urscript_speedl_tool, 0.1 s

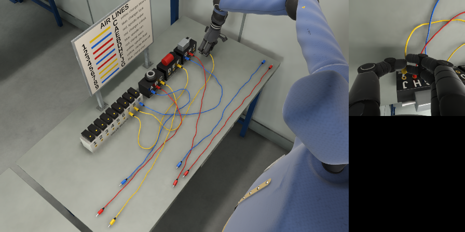R 183 1309 1313, -19 98 -8, -61 -18 -77, 0, tips 0 -12 159, 15 6 160, -15 10 161. Base. Camera 2230, 0 83 56, 100 0 0

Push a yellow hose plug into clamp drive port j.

speedl(in_tool([-0.078, -0.011, 0.073, -0.04, 0.05, -0.16]), a=5)
rq_move(255)
set_thumb([0.000, 0.000, 0.000])
set_index([0.000, 0.000, 0.000])
set_middle([0.000, 0.000, 0.000])
set_base([0.000, 0.000, 0.00])
